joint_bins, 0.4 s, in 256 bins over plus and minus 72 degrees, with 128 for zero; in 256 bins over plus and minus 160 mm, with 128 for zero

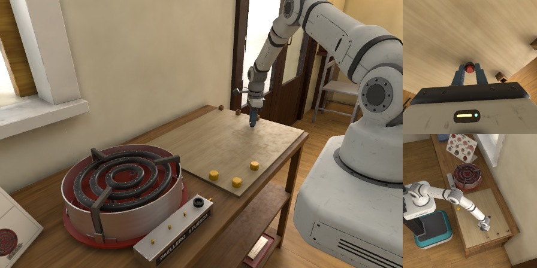R joints 42 64 76 0 40 -80, 540 -428 41, 0 0 -100, 62 -78 0, 25. Torso joints 576. Base. Camera 96 593 535, 52 -72 -46, -81 -59 0

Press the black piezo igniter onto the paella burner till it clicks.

123 117 147 127 121 140 1 128 128 128 128
